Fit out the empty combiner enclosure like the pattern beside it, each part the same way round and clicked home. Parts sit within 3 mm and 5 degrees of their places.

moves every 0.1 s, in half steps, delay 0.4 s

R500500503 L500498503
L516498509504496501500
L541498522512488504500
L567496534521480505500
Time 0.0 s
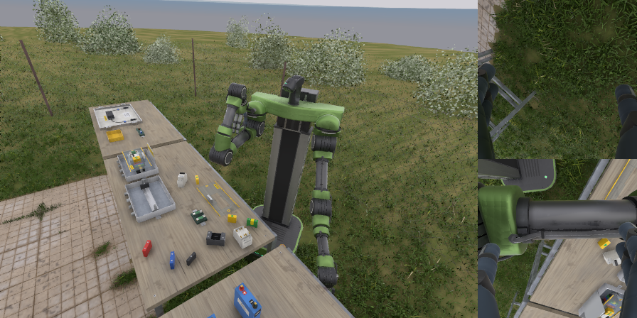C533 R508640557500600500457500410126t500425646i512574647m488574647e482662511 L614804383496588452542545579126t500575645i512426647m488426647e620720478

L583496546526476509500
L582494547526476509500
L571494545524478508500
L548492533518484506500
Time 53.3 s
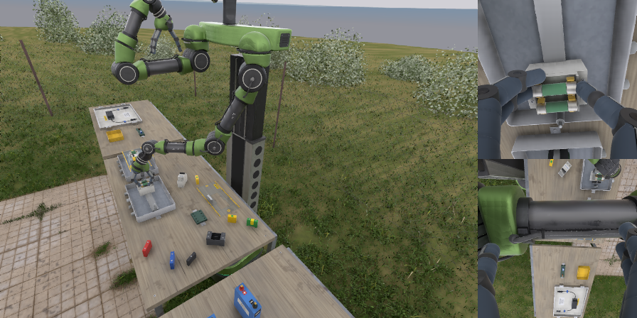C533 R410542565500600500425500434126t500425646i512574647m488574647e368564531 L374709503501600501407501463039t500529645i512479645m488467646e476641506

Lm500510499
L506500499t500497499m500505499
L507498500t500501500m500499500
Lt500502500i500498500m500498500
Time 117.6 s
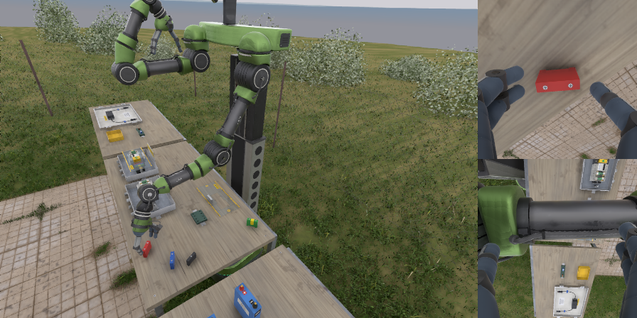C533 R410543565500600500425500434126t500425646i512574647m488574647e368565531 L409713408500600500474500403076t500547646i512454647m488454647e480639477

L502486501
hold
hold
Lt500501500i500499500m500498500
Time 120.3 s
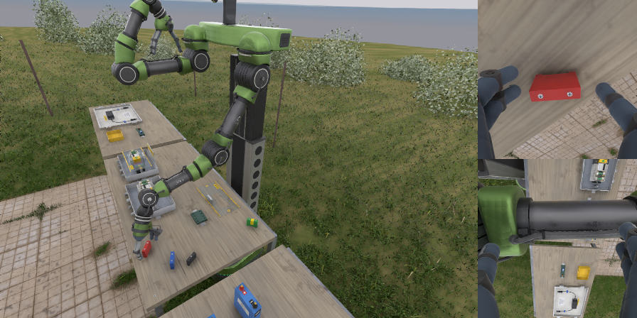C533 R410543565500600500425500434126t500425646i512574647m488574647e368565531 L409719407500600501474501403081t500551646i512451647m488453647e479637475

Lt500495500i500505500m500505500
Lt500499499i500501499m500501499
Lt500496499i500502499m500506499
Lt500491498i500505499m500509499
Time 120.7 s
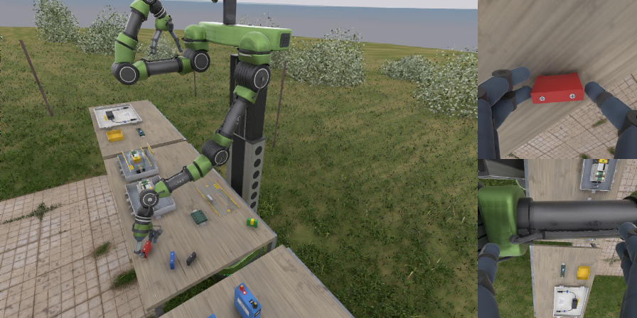C533 R410543565500600500425500434126t500425646i512574647m488574647e368565531 L409720408500600500474500403054t500537646i512465647m488467647e479637475

Lt500489498i500507499m500510499
L501484506m500510498
L499460514498504499500t500489498i500505499m500514497
L492436539498512499500i500504499m500515497
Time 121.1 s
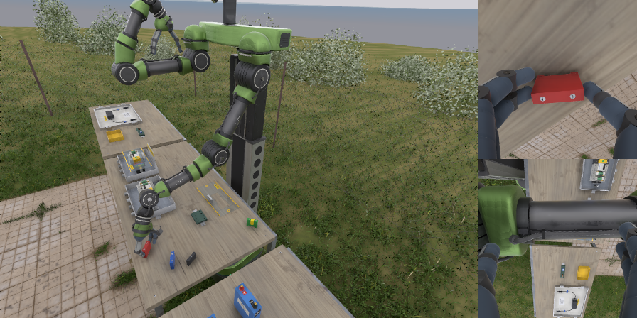C533 R410543565500600500425500434126t500425646i512574647m488574647e368565531 L409720407500600500474500403051t500536646i512468646m488467646e479637475

L484418573498524499500
L475418608500536500500t500491498i500501500m500513498
L468428632500544500500t500492499m500512498
L463444646500550500500t500493499i500499501
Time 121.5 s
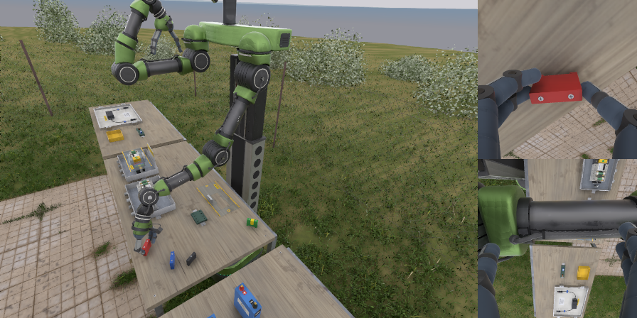C533 R410543565500600500425500434126t500425646i512574647m488574647e368565531 L408717409500600500473500404045t500533645i512475645m488466647e479638476

L461458652501552498500t500494499i500498500m500511498
L460470654503554500500i500498500
L458480655503556500500t500494499
L460492657502558501500m500513498
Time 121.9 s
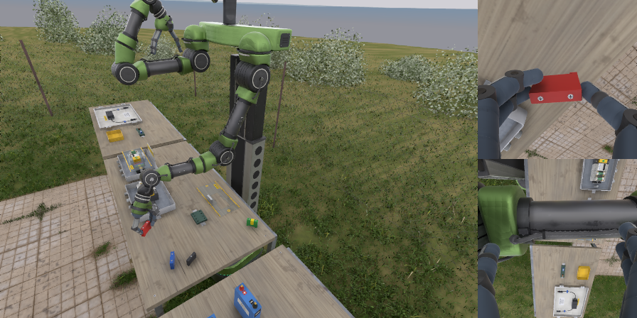C533 R410543565500600500425500434126t500425646i512574647m488574647e368565531 L404704426500600499454499411045t500533645i512476645m488466647e486643486

L460504657502558501500t500493499i500501500
L464522647502554501500t500492499m500514497
L467546630502548501500
L476562597502536501500
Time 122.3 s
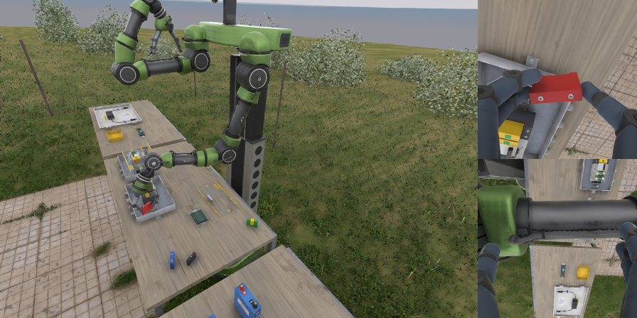C533 R410543565500600500425500434126t500425646i512574647m488574647e368565531 L396699455500600499426500433046t500533645i512474645m488466647e490646496

L486570559m500513498
L496558526502510501500
L501536508
Lm500512498
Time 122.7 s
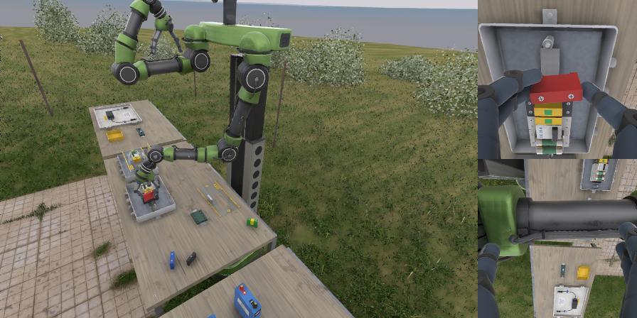C533 R410543565500600500425500434126t500425646i512574647m488574647e368565531 L390704475500600499411500454045t500533645i512475645m488466647e491647500

L503502500500500500500t500493499i500499500m500511498
hold
hold
L502500501m500513498
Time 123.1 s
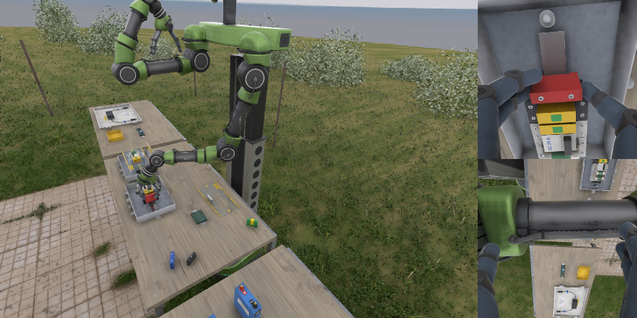C533 R410543565500600500425500434126t500425646i512574647m488574647e368565531 L389713481500600500408500461045t500533645i512475645m488466647e490647501

L500504503503502500500
L501506506506504499500
L500508507507504498500
L500508507506504499500
L499510504
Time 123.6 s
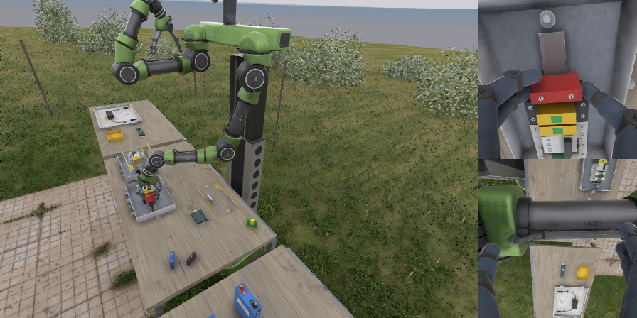C533 R410543565500600500425500434126t500425646i512574647m488574647e368565531 L389713481500600500408500461046t500533645i512475645m488466647e490647501

L500512503
L500512503
L500512503
L500510503
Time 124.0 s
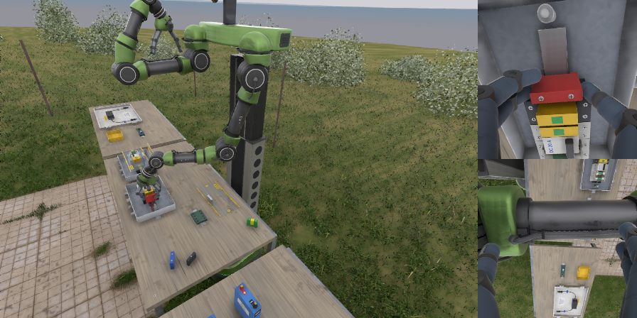C533 R410543565500600500425500434126t500425646i512574647m488574647e368565531 L388714482501600503407502462046t500533645i512474645m488466647e489646501

L502508501
L502504501
hold
L502500501
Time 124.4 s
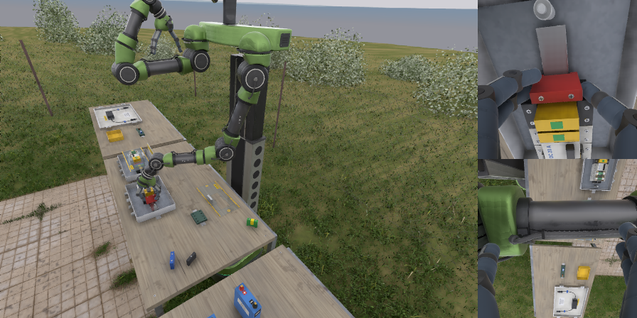C533 R410543565500600500425500434126t500425646i512574647m488574647e368565531 L388717482501600503407502463046t500533645i512474645m488466647e488646501

hold
hold
L503500502t500497499m500506499
L505500504t500501500m500501500
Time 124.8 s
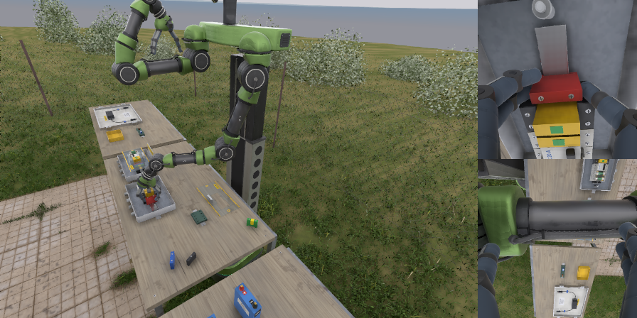C533 R410543565500600500425500434126t500425646i512574647m488574647e368565531 L388718482501600503407502463046t500533645i512474645m488466647e488646501

Lt500502500i500498500m500498500
L503498502t500503500i500497500m500497500
L503490502t500504500i500495500m500496500
L503482502t500508500i500488501m500493500
L502470501t500509500i500488501m500496500
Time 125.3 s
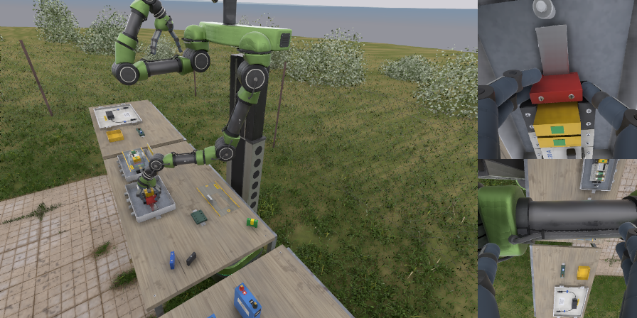C533 R410543565500600500425500434126t500425646i512574647m488574647e368565531 L388718482501600503407502463047t500535645i512474645m488465647e488646501

L503464502500500500500t500508500
L518468513497494500500t500506500
L533476526496488499500t500505500i500498500
L548490535494484501500t500499500
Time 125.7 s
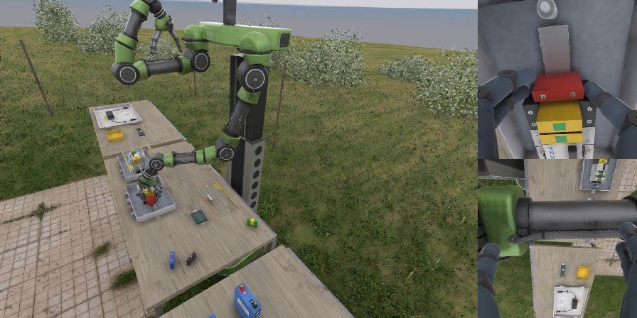C533 R410543565500600500425500434126t500425646i512574647m488574647e368565531 L389716483501600504407502463059t500539645i512466646m488460647e489646501

L548496535494482501500t500497500
L538500523t500496500i500499500
L521500513
hold
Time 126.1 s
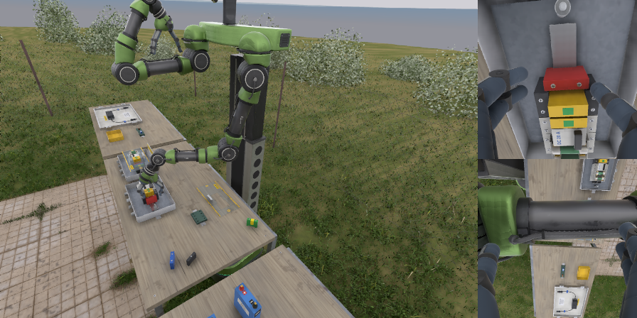C533 R410543565500600500425500434126t500425646i512574647m488574647e368565531 L391712485501600502409502459069t500546645i512460646m488459647e492647502

hold
hold
hold
L504500501499500502500
